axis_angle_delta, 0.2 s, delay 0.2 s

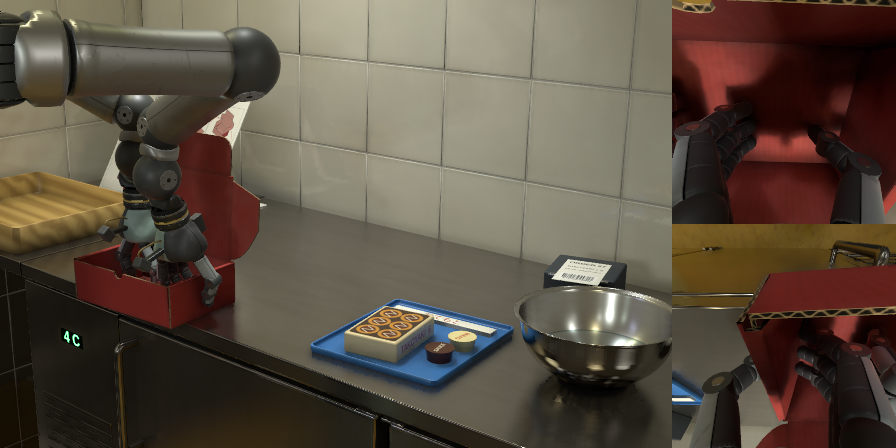R 522 -91 33, 30 -4 -95, -7 100 -6, 23, tips 0 -19 143, 23 25 147, 0 22 146, -23 19 145. L 525 56 20, 1 -1 -100, -2 100 -1, 59, tips 0 37 144, 23 -44 146, 0 -40 146, -23 -40 146. Base. Camera -558 -1325 632, 73 63 -28, 65 -76 0

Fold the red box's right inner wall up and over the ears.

right position: 0.3 -0.1 -0.2; rotation: -0.31 0.95 -0.11 3.8; gripper: 0.0; thumb: 0.0 2.0 -0.8; index: 0.0 -1.3 -0.4; middle: 0.0 -1.2 -0.3; ring: 0.0 -1.1 -0.3
left position: -0.1 0.5 -1.1; rotation: 1.00 0.04 0.01 1.1; gripper: 6.5; thumb: 0.0 0.5 0.0; index: 0.0 0.3 0.0; middle: 0.0 -0.1 0.0; ring: 0.0 -0.1 0.0
base: 0.0 0.0 0.0
